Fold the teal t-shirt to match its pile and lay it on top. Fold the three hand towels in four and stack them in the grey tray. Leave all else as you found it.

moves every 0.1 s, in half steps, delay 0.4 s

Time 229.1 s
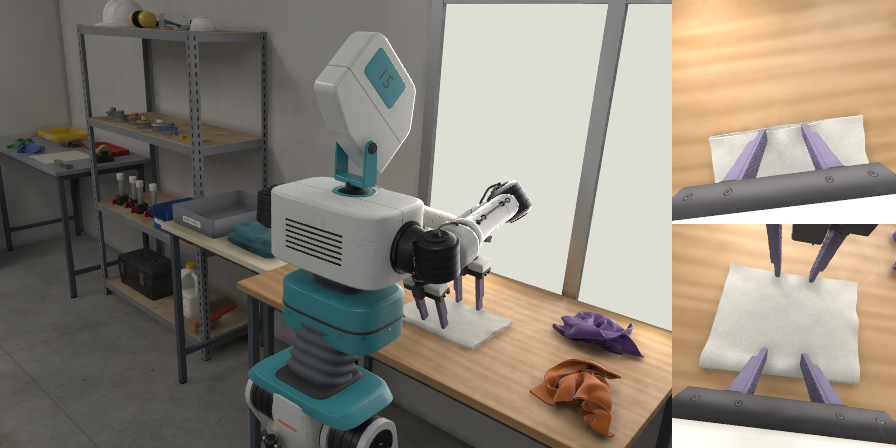C518 R577707651529591529571500429060e605598596 L609708682515598515571500429063e528620660

hold
hold
hold
hold
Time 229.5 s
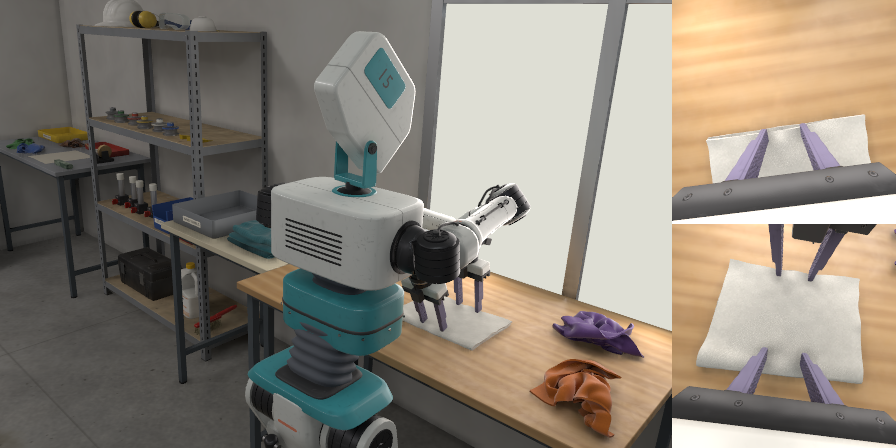C518 R577709650529591529571500429060e604599597 L609709682515598515571500429059e528621659

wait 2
L500504500
R500504500
R500506500 L500506500
hold
R500506500 L499508498
hold
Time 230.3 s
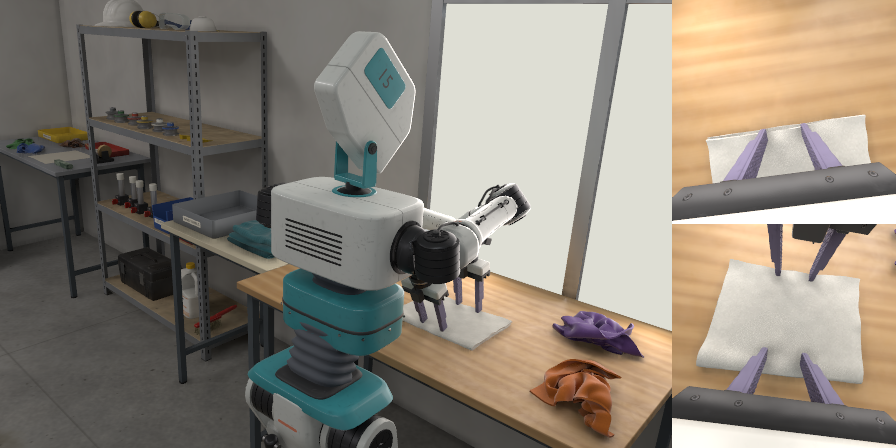C518 R577709650529591529571500429060e604600597 L609709682515598515571500429062e528621659

R500506500500500500492 L498508501500500500490
R500508500
hold
hold
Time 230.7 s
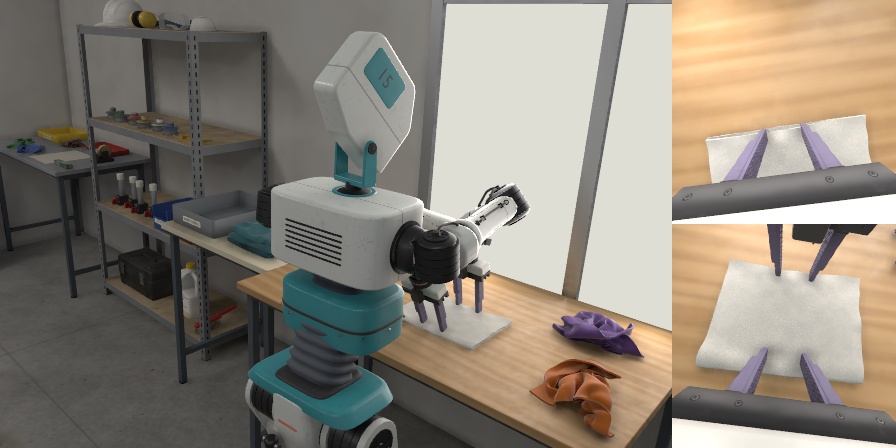C518 R577709650529591529571500429060e604600597 L609710682515598515571500429062e528622659

L499510498
R500506500
R500506500498500501490 L499508498498500501492
R500508500498500501490
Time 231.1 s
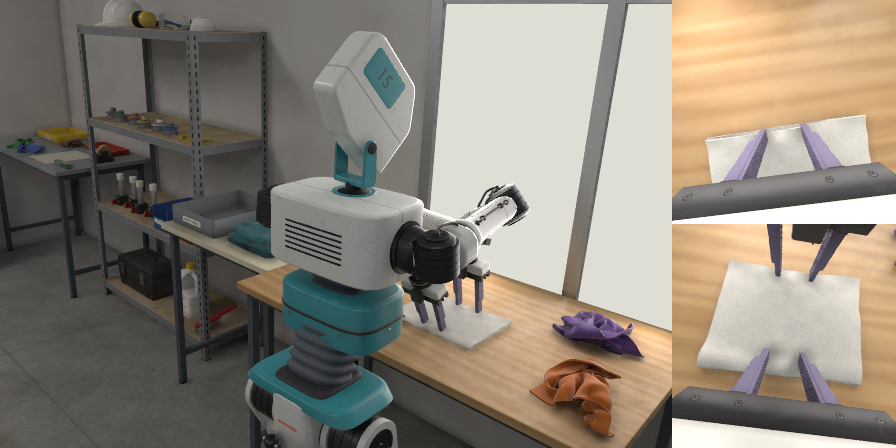C518 R577709650530591530570500429053e604600597 L609710682515598515571500429052e528621659

L498510501
hold
R500508500500500500492 L498510501501502502490
hold
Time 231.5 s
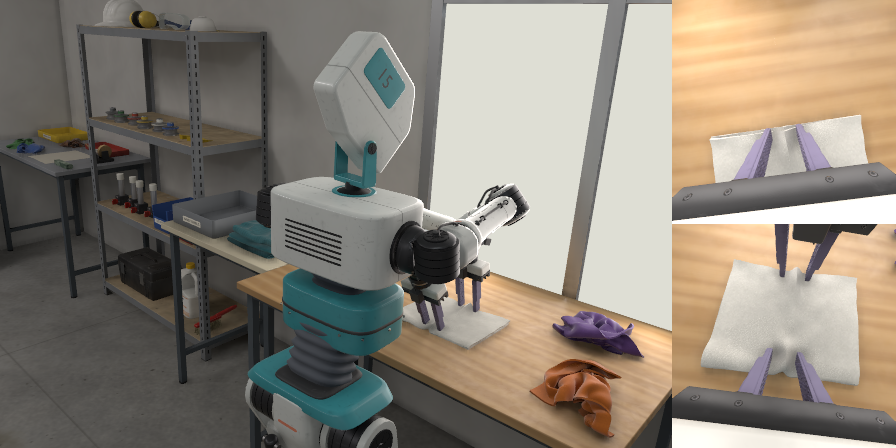C518 R577709651530591529570500429043e604600598 L609710682515598515571500429045e528622659

L500510500500500500500
hold
R499508498499500503490 L500508500500500500492
hold
R502508499498500501500 L500510500
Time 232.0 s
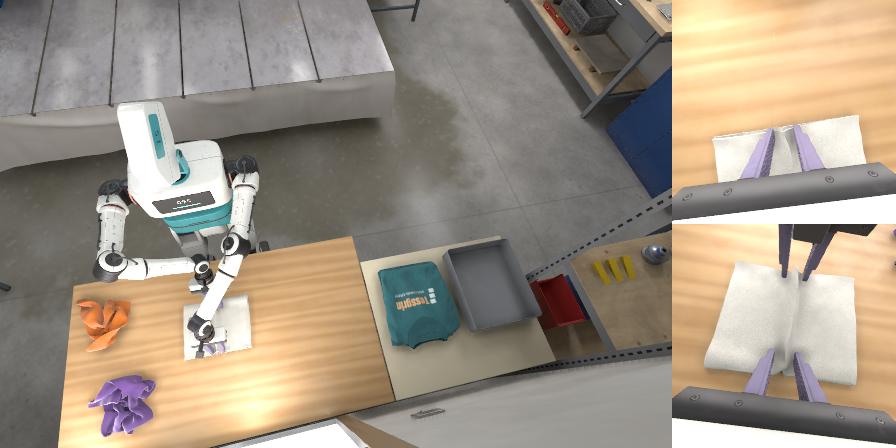C564 R391895339508591459402500482035e332786347 L399896295504598479402500482035e425808374

hold
R498508499502500501492 L500510500502500501490
hold
hold
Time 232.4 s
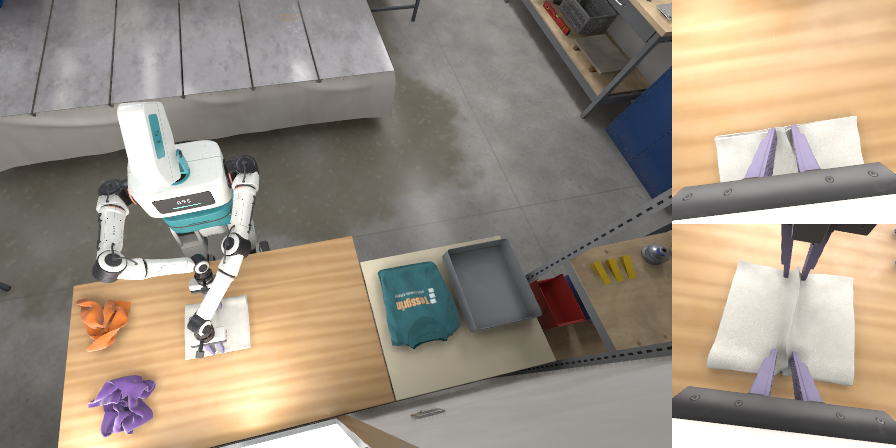C564 R391895340508591459402501482026e331786347 L399896295504598479402500482028e425808374

hold
R498510499502500501491 L499510502500500500491
R498508499502500501491 L499508502500500500491
R499508502500500500494 L500510500500500500494
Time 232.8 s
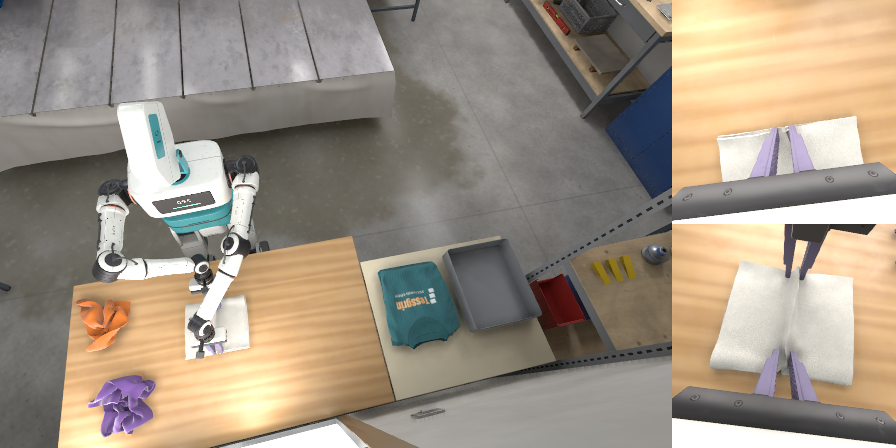C564 R391895340508591459402500482019e331786347 L399896295504598479402500482019e425808375

R499510502500500500494 L500510500502500501494
R499508502
hold
hold
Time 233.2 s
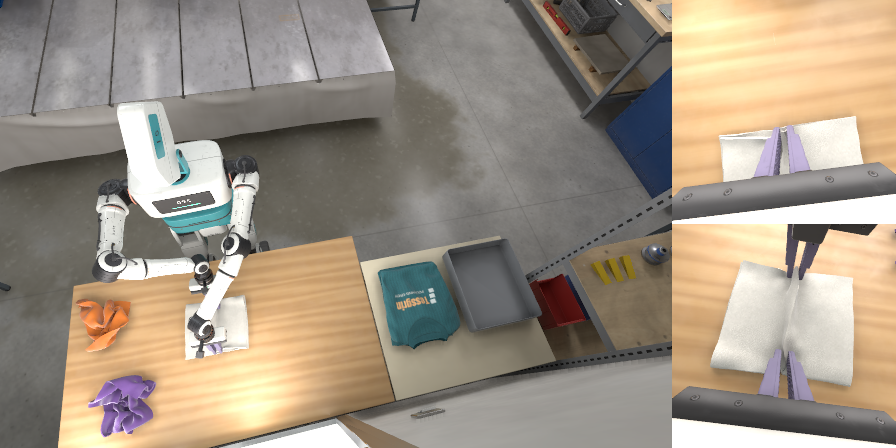C564 R391895339507591459402500482012e331786347 L399896295504598479402500482012e425808374

hold
R500510500
hold
R499508502
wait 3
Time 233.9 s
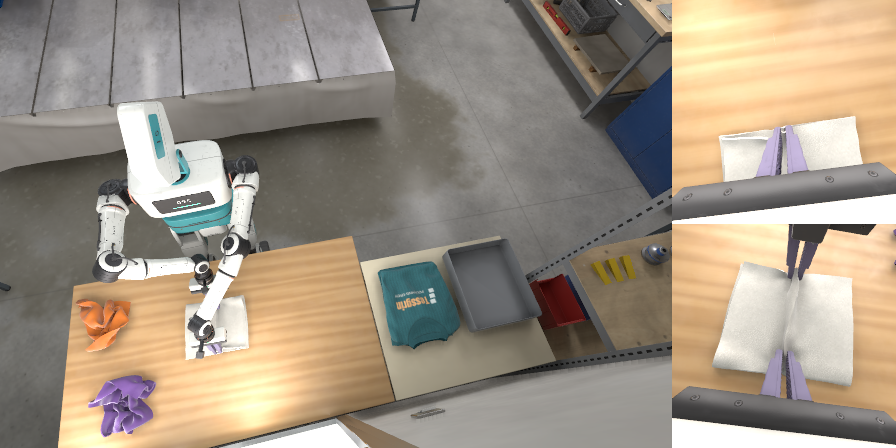C564 R391895339507591459402500482008e331787347 L399896295504598479402500482009e425808374

R499496502 L502496501
R499480502 L501480503498500499500
R499458502 L502458501
R499442502 L499442502
R501436503e484452507 L499436502
R498436503e485452510 L498436503498500499500
R498438503e485458510 L500438504
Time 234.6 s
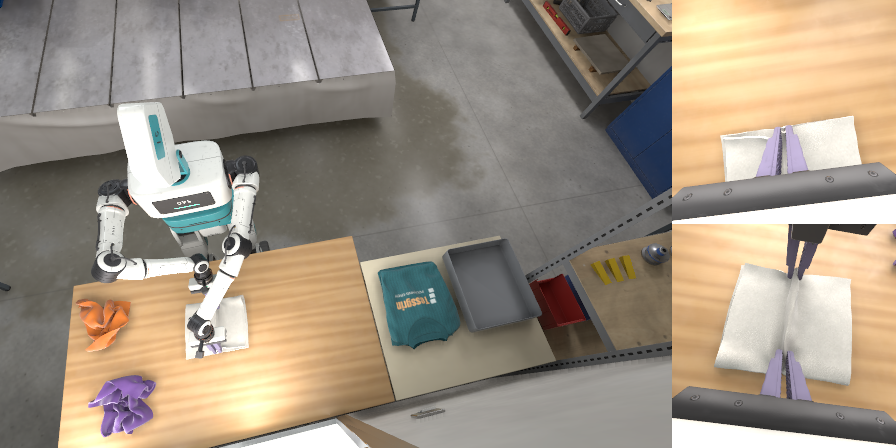C564 R391892340507591459402500482008e330783347 L399893295504598479402500482009e429804374

R500438504500498500500e482460511 L501438505498498499500
R500438504 L501438505
R501438505 L501438505498500499500
R501438505499500502500 L501438505497500501500
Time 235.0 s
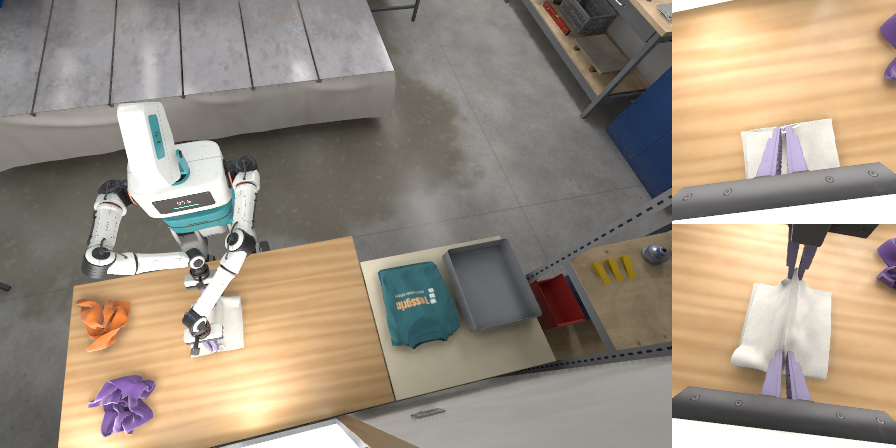C564 R390878340508591459402500482008e326773349 L398879296505597477402500482009e433794374

R499438506497500501500 L503438506497498501500
R499438506498498499500 L504438509498498499500
R500438507 L503438511498498499500
R500438507500498500500e486466520 L504438509498498499500
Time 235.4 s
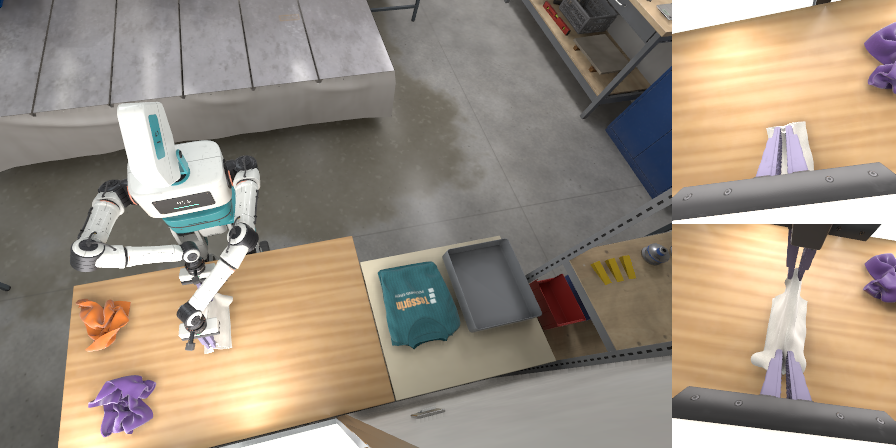C564 R391864341508591459402500481008e322765351 L399865297505597476402501482009e436784375

R502438508497498501500 L504438509498498499500
R499438509 L505438512498498499500
R499442509498498499500 L506442510496498500500
R500452507 L504454509
